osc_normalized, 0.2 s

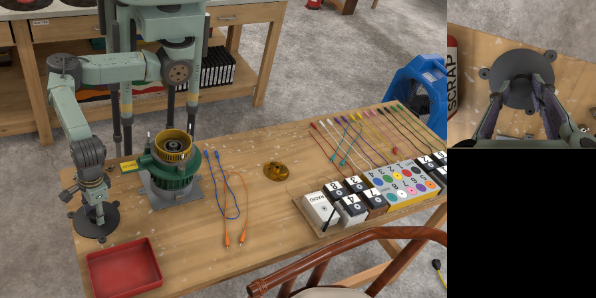R 613 -359 27, 0 0 -100, -97 -25 0, 38. Base. Camera 1357 -430 998, -62 38 -69, 41 90 13

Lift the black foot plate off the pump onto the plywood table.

[0.000, -0.001, -0.004, 0.000, 0.000, 0.000, 0.05, 0.000, 0.000, 0.000]
